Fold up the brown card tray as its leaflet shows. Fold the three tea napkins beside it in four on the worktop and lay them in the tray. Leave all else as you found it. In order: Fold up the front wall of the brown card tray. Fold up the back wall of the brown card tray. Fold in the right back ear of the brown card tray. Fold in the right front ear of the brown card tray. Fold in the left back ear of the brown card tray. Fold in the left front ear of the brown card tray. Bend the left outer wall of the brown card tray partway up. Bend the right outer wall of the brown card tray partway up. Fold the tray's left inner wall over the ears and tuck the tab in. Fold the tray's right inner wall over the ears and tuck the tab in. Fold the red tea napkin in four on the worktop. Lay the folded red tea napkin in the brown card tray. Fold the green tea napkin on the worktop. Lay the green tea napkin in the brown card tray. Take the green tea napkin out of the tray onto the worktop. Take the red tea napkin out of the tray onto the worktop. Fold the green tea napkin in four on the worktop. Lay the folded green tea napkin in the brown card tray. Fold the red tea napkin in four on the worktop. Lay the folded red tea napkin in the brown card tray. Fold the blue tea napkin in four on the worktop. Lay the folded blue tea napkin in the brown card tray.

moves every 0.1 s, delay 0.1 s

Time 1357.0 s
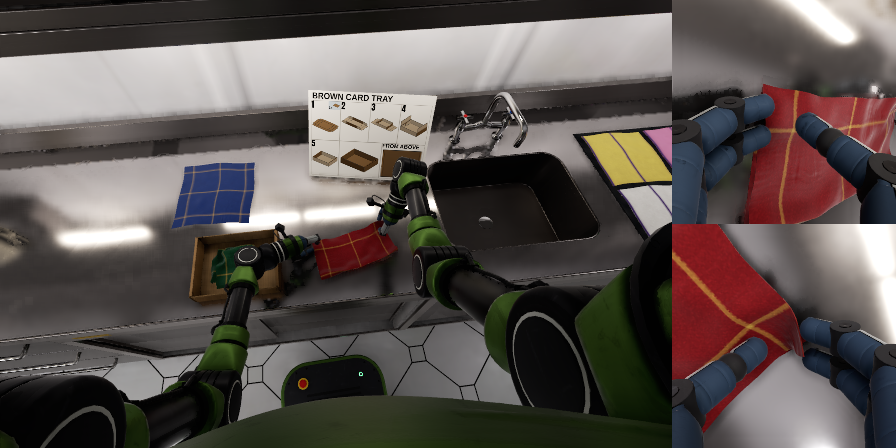C561 R538724373486598512524491597022t500480645i512519646m488520647e551642301 L479723353545578544576441528015t500517646i512485646m488484646e442655244

R503499510501502502500 L495497503
R503498510501502502500 L494497503499499501500
R503497507502503503500 L494496503499500502500
R503495503504504504500 L495495503498500502500
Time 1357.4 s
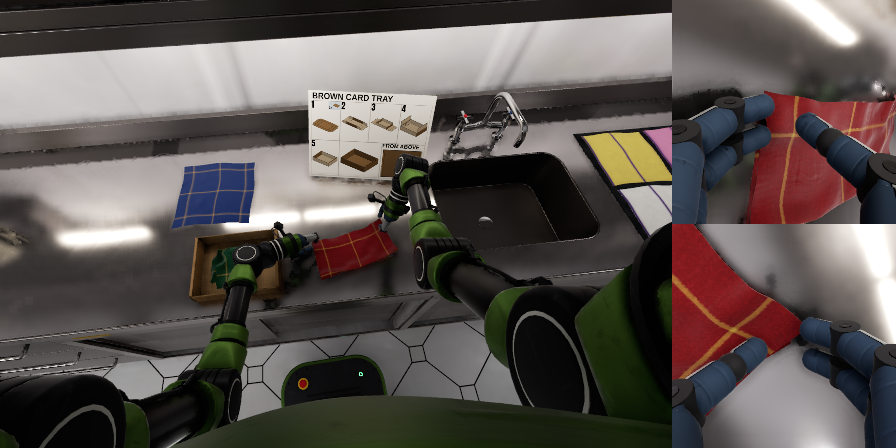C561 R538724376484598513525491596022t500480645i512519646m488520647e551640304 L478722354544578544576442528015t500517646i512485646m488484646e442655245

R502491499507506506500 L495492503497501503500
R502487496512508508500 L495489503496503503500
R502483493515510509500 L496485503494504504500
R502480492516512509500 L497484503493505504500
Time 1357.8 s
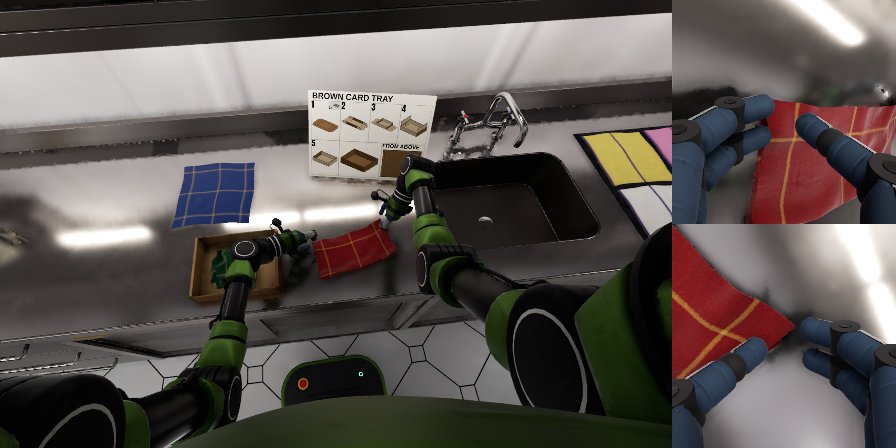C561 R539722377480596520531487594022t500480645i512519646m488520647e553642299 L476720355542581541578445529015t500517646i512485646m488484646e442655246

R501479490514513509500 L498483503492505504500
R499479490511513509500 L499483503492505504500
R497481487508513509500 L501484503492505504500
R494482485506514509500 L503484504492505504500
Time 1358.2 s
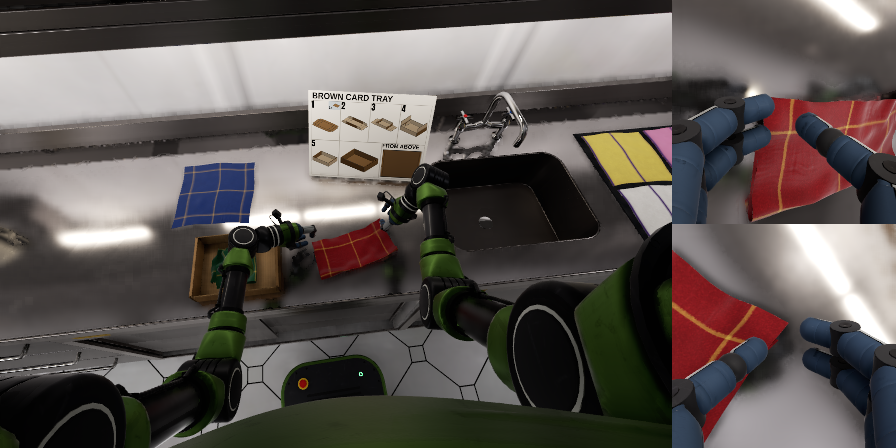C561 R539716376475589537545477586022t500480645i512519646m488520647e554650285 L476716356541585532582450529015t500517646i512485646m488484646e442654250

R492484480505514508500 L506484504492505504500
R489484477505514508500 L508483503491505504500
R486485473504515507500 L511483503491505504500
R484484471503515507500 L512483503490505504500
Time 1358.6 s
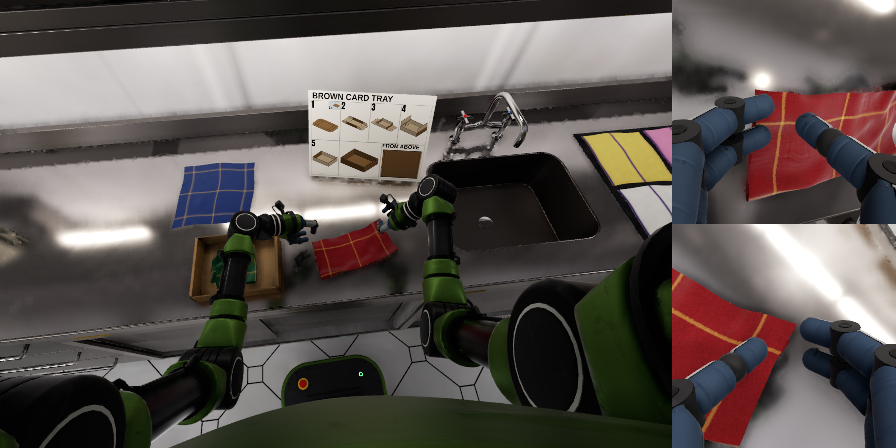C561 R537711371473584546559476577022t500480645i512519646m488520647e554653272 L477711357538589523585456528015t500517646i512485646m488484646e442653254

R485487474502513506500 L511485503492505504500
R490491483 L508490502494503502500
hold
R498498497500502501500
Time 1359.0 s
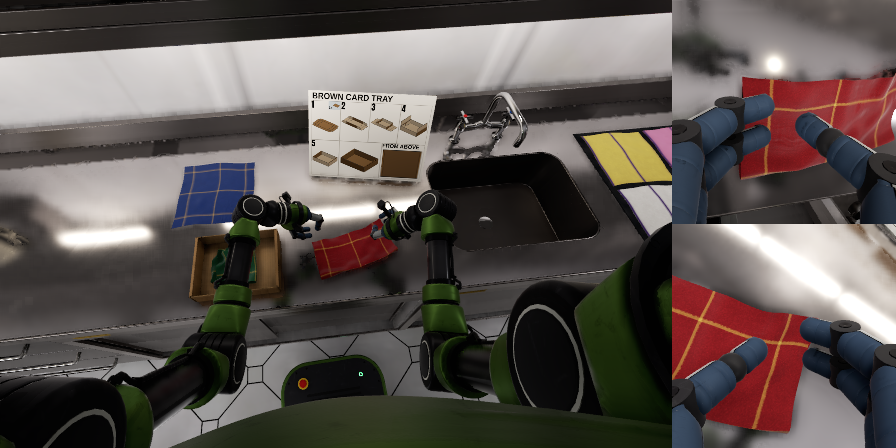C561 R533706363475581552571479567022t500480645i512519646m488520647e552655260 L480707359536593513588462528015t500517646i512485646m488484646e443652261

hold
L500499499
hold
R498500497499501500500t500491500i500509500m500508500 L500499499t500509499i500491500m500492500
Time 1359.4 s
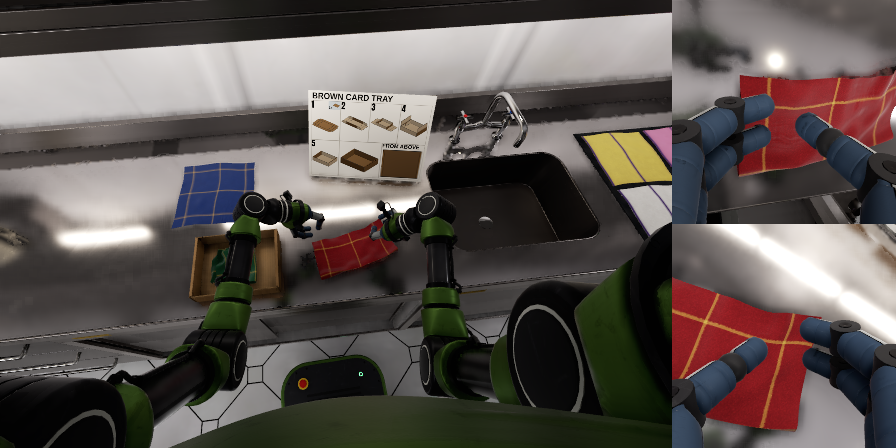C561 R532706363475581553572479566022t500480645i512519646m488520647e552655259 L481706359536593511588463528015t500517646i512485646m488484646e443652261

R496501494497504499500t500483500i500517500m500517500 L502500500500501501500t500513499i500487500m500488500
R493503491494507498500t500484500i500516500m500516500 L503500501499501501500t500511500
R491503488492509498500 L505500502
R490504487491510498500 L505500502498500501500
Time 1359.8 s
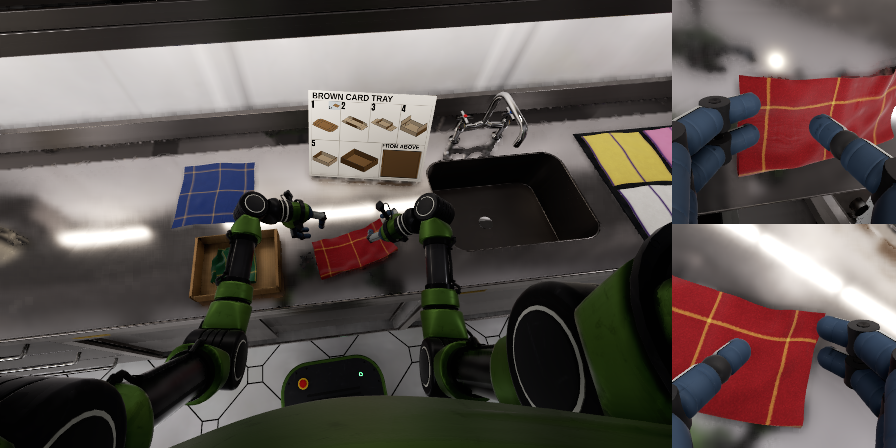C561 R531707362477583551574481564049t500466646i512532647m488533647e552655258 L481706359535593511589463528036t500527645i512475646m488475646e443652262

R490504487491511499500 L506500502498500501500
R489506486490512499500 L506501502498501501500
R489506486490512499500 L506501502498501501500
R488508485489512499500 L507501503498501501500
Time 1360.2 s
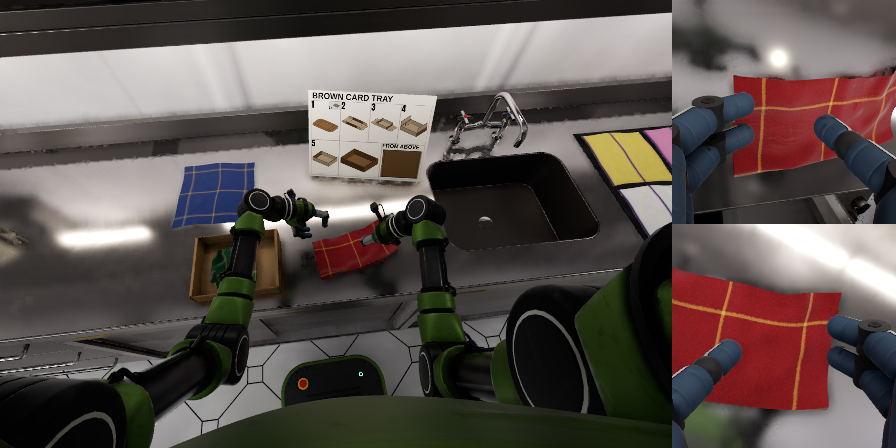C561 R529708358484588545581485557057t500462645i512536646m488537647e551655256 L483707360534594509589465528040t500529645i512472646m488472646e444651264

R488508484489512499500 L507501504498501501500
R488510484489512500500 L508501504497501502500
R488510485489511500500 L509502504497501502500
R488511485489510500500 L509501504497501502500
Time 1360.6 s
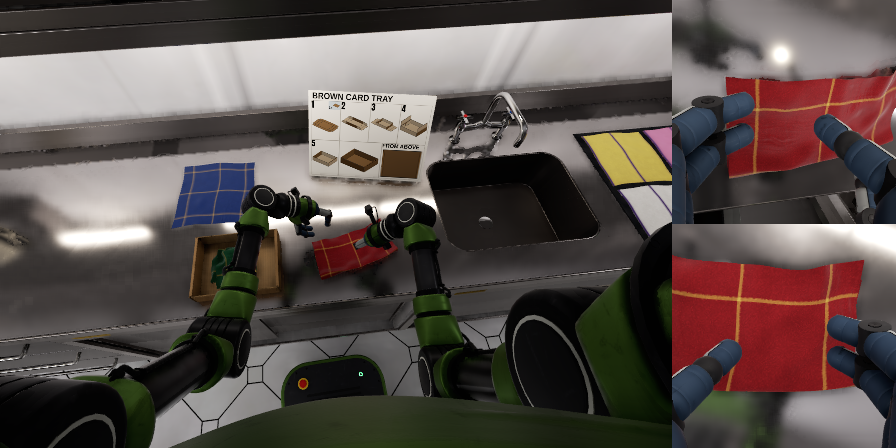C561 R525711353491593536588490547057t500462645i512536646m488537647e551655255 L485707361533594506590467528040t500529645i512472646m488472646e444650267

R488512486490509500500 L509501504497501502500
R489513487490509500500 L509501504
R489514488491508501500 L509501504497501502500
R490514488492507501500 L509502504
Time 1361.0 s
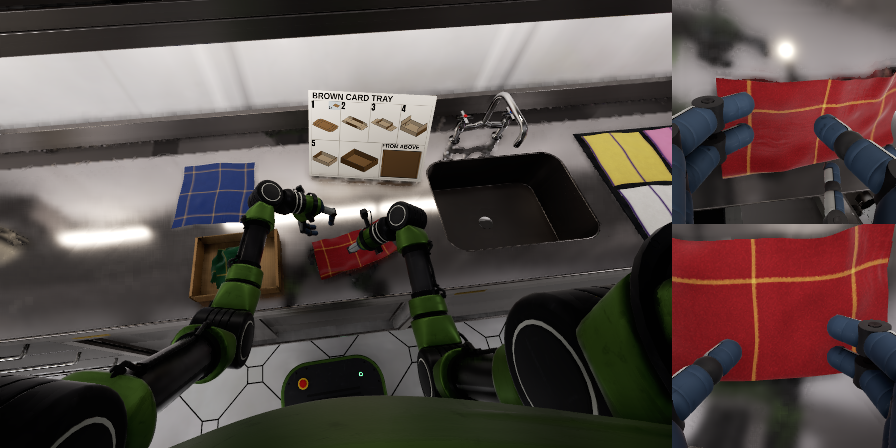C561 R522715349494596526592495538057t500462645i512536646m488537647e551655255 L488708363531595502591470528040t500529645i512472646m488472646e446648271

R491515489493506501500 L509502504497500501500
R493514491494505500500 L509501504497500501500
R495513493495503500500 L508501504497501501500
R497511495496502500500 L507501503498501502500
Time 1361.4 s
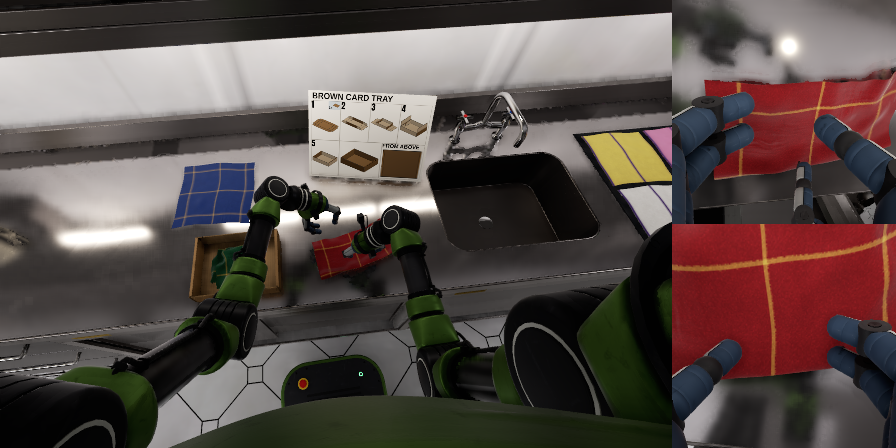C561 R519720345495598518595499532057t500462645i512536646m488537647e551655256 L491709364530595499592472529040t500529645i512472646m488472646e447647275

R498510497 L506501503498501502500
R499508498 L506501502
R499507499499500500500 L506500502498500501500
R500506499 L505500502
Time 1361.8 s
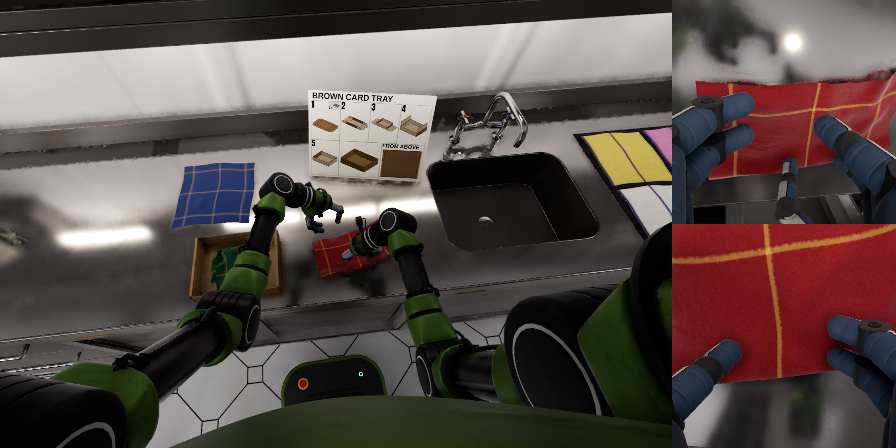C561 R518723344495599514595500530057t500462645i512536646m488537647e551655257 L493710365528596496592474528040t500529645i512472646m488472646e448645278

R500505500 L505500502498500501500
R500504500 L504501501
hold
L501499500
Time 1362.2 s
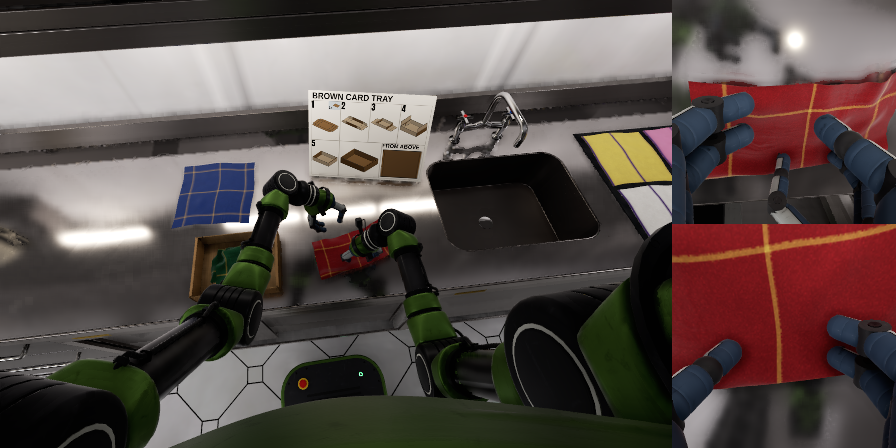C561 R518725344495599514595500530057t500462645i512536646m488537647e551655258 L494710366527596494593476529040t500529645i512472646m488472646e449644280

hold
hold
R500500499
R500502499
R500503499
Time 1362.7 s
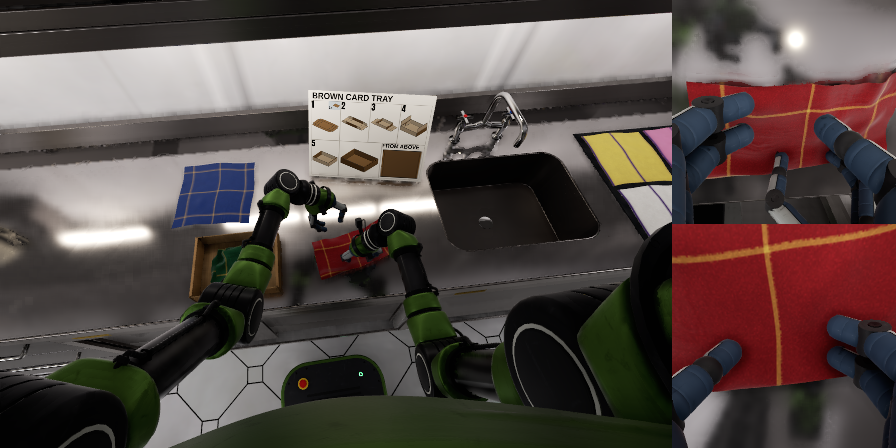C561 R518726345495599514595500530057t500462645i512536646m488537647e551655258 L495710366527596494593476529040t500529645i512472646m488472646e450644281

R499503499
R499503499
R499504499
R500504499
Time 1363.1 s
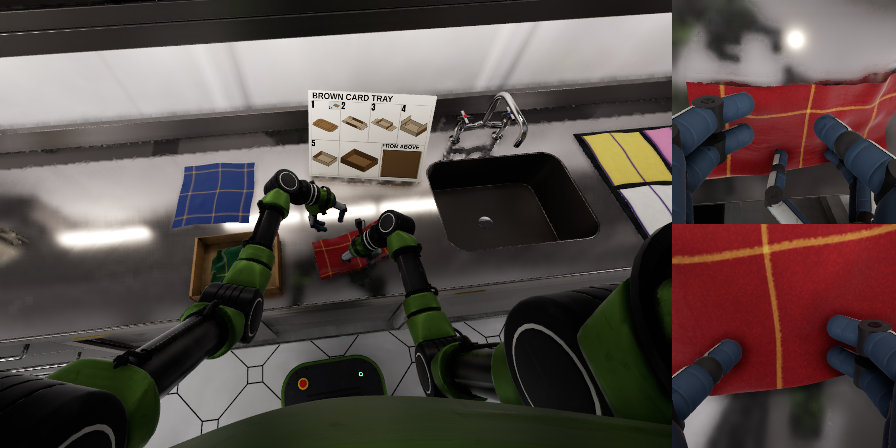C561 R518727345495599514595500530057t500462645i512536646m488537647e550655258 L495710366527596494593476529040t500529645i512472646m488472646e450644281

R500504499
R500504499
R500504499499500500500
hold
